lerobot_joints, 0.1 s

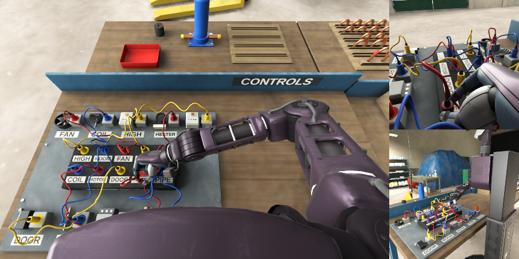R joints 59 22 -105 119 45 -28 63, 227 153 91, -56 37 -74, 52 85 3, 5, tips 14 27 104, 14 50 105, 6 38 52, -8 36 47, -18 35 43. Torso joints 731. Base. Head 0 62. Camera 115 -1 613, 47 0 -88, 0 -100 0
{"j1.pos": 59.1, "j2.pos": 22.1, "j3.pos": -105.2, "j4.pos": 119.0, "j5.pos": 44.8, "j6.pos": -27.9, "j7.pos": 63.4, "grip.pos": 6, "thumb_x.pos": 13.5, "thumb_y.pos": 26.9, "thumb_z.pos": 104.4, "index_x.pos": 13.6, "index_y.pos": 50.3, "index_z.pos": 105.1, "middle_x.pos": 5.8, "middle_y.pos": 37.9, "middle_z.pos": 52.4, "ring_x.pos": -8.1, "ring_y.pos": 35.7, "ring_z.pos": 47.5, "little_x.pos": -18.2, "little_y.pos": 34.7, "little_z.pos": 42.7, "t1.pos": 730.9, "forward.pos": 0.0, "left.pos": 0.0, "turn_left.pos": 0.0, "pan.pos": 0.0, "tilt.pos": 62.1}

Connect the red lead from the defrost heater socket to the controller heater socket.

{"j1.pos": 57.3, "j2.pos": 22.5, "j3.pos": -102.3, "j4.pos": 117.7, "j5.pos": 43.0, "j6.pos": -29.4, "j7.pos": 65.6, "grip.pos": 0, "thumb_x.pos": 14.6, "thumb_y.pos": 38.9, "thumb_z.pos": 100.9, "index_x.pos": 14.9, "index_y.pos": 39.3, "index_z.pos": 100.8, "middle_x.pos": 5.8, "middle_y.pos": 37.9, "middle_z.pos": 52.3, "ring_x.pos": -8.2, "ring_y.pos": 35.0, "ring_z.pos": 48.2, "little_x.pos": -18.0, "little_y.pos": 34.7, "little_z.pos": 42.6, "t1.pos": 730.9, "forward.pos": -0.1, "left.pos": 0.1, "turn_left.pos": 0.0, "pan.pos": 0.1, "tilt.pos": 62.0}
